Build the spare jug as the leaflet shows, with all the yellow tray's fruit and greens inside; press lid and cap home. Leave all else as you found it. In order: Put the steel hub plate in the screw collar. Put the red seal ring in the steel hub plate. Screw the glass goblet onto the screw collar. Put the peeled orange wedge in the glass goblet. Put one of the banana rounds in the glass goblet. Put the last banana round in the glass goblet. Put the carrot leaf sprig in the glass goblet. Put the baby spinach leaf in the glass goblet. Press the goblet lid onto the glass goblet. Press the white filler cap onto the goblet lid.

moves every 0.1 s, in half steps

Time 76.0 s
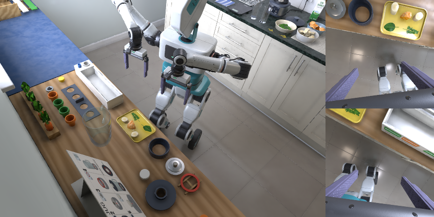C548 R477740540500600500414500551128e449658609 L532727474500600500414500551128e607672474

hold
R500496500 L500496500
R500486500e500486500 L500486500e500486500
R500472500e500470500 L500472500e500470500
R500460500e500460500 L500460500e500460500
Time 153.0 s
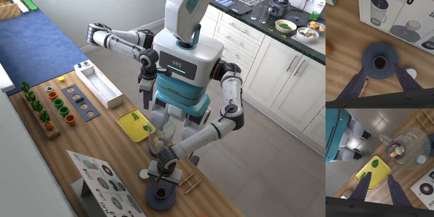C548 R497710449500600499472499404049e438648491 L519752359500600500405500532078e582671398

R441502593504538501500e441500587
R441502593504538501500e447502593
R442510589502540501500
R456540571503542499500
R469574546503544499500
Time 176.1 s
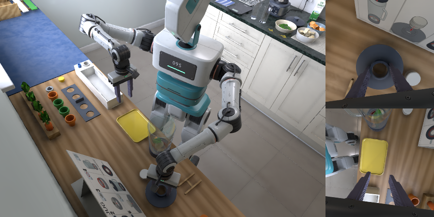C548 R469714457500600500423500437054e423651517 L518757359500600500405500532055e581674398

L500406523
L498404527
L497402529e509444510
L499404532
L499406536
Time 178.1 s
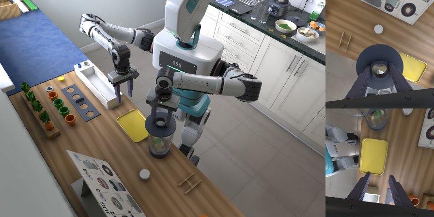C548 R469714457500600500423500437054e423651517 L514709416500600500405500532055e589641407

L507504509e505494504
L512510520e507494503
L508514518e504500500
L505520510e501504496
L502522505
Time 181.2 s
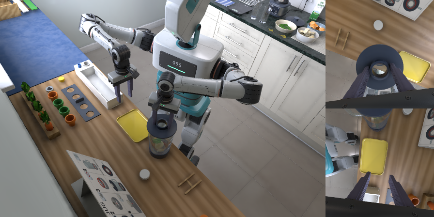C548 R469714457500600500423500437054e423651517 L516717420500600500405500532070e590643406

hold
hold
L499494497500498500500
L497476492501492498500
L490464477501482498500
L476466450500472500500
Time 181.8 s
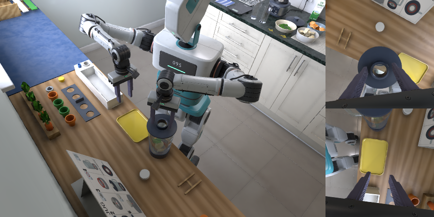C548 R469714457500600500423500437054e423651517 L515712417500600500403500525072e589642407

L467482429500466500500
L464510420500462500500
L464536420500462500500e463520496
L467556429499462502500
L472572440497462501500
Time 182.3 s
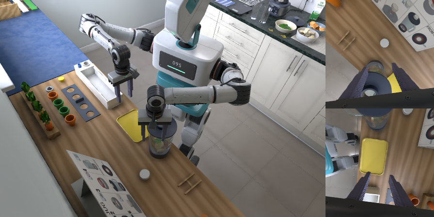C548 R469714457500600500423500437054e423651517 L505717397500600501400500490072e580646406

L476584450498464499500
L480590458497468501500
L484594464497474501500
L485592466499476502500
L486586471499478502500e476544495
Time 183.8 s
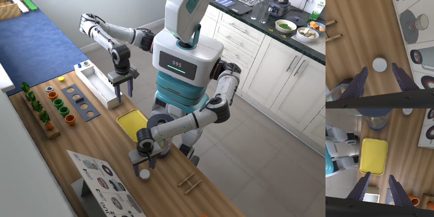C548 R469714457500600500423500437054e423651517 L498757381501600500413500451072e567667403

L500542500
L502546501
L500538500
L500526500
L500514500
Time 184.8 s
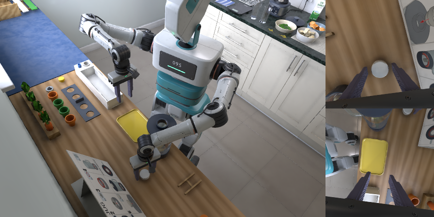C548 R469714457500600500423500437054e423651517 L499766382500600500413500451064e566673402

L500500500
L500500500500500500460
L500500500498500499490
L500500500498500499490
L500500500500500500490
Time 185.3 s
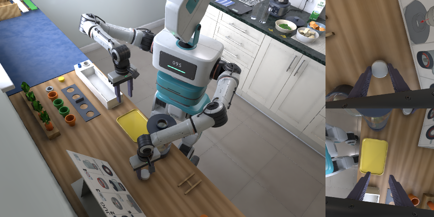C548 R469714457500600500423500437054e423651517 L498766382500600500413500451048e566673403

hold
hold
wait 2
L500480500
L500454500
L500426500
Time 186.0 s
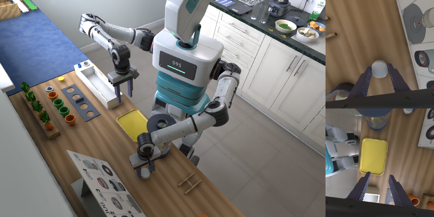C548 R469714457500600500423500437054e423651517 L498761381500600500413500451048e567671402

L500408500
L500398500e507446509
L500394500e504446512
L501392503e503448514
L503394508
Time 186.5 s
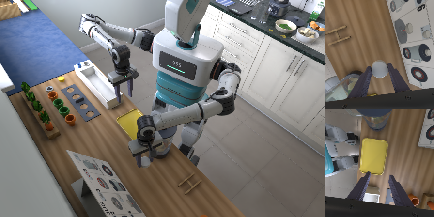C548 R469714457500600500423500437054e423651517 L498736381500600500413500451048e570656405

L509398521
L516404536
L526418555
L534434573
L540454586e549454512
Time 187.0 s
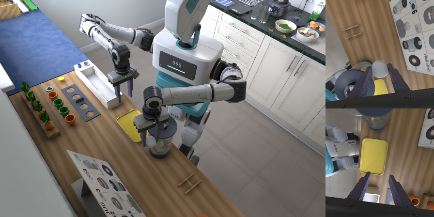C548 R469714457500600500423500437054e423651517 L504709394500600499413499451048e578643408

L543470594e548460514
L544484592e544470513
L540492586e537478510
L530496567e525484507
L519500546
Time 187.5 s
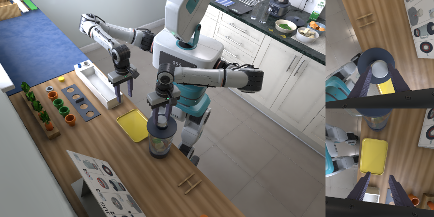C548 R469714457500600500423500437054e423651517 L515704417500600499413499451048e590634412

L508504523
L502502507
L500500500
hold
L500502500
L498512499
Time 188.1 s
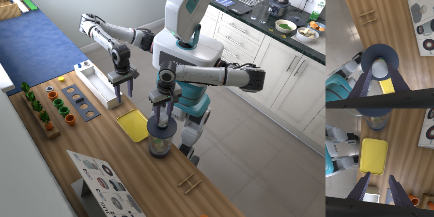C548 R469714457500600500423500437054e423651517 L516704420500600500413500451048e591634412

L499524497
L501526498
L501522498
L500518500
L500516500
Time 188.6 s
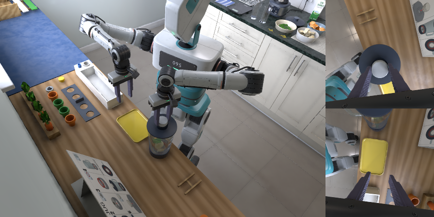C548 R469714457500600500423500437054e423651517 L516710420500600500413500451048e590636410

L500510500
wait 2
L500508500
L500514500
L500522500
L500528500
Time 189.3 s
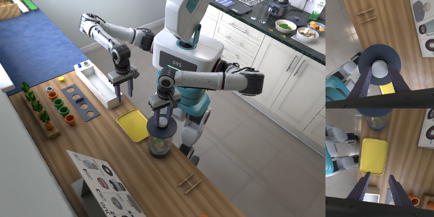C548 R469714458500600500423500437054e423651517 L516711420500600500413499451048e590637410

hold
hold
L500516500
L500508500
L500502500
L500496500
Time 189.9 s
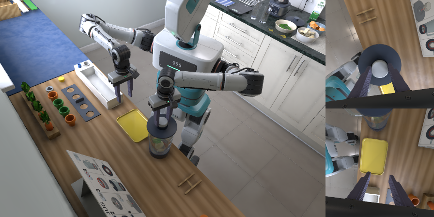C548 R469714457500600500423500437054e423651517 L516711420500600500413500451048e590637410

hold
hold
L500500500
hold
hold
hold
L500500500500500500524
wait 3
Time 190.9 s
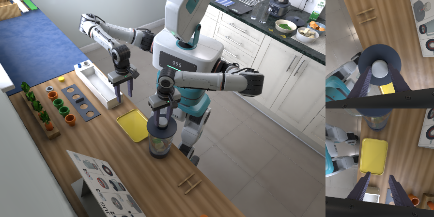C548 R469714457500600500423500437054e423651517 L516711420500600500413500451061e590637410

hold
hold
L500494500
L500478500
L501460498500500500518
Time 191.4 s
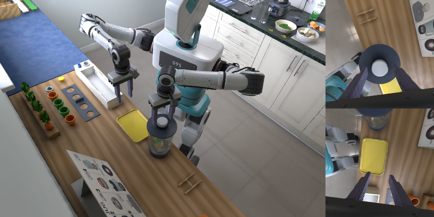C548 R469714457500600500423500437054e423651517 L516708420500600500413500451072e590636410

L501442496
L507434492
L515436484
L519444479e515484512
L515460482
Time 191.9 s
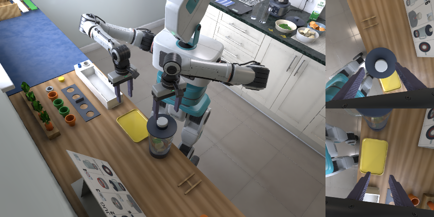C548 R469714457500600500423500437054e423651517 L519692416500600500413500451090e594632413

L509476488
hold
L501500498
hold
hold
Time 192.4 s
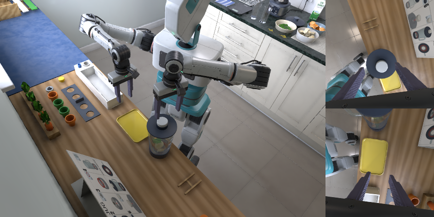C548 R469714457500600500423500437054e423651517 L520690415500600500413500451090e595632413

L500500500
hold
hold
hold
hold
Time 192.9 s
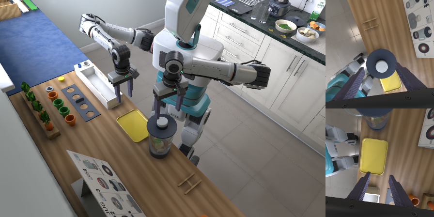C548 R469714457500600500423500437054e423651517 L520690415500600500413500451090e595632413

done
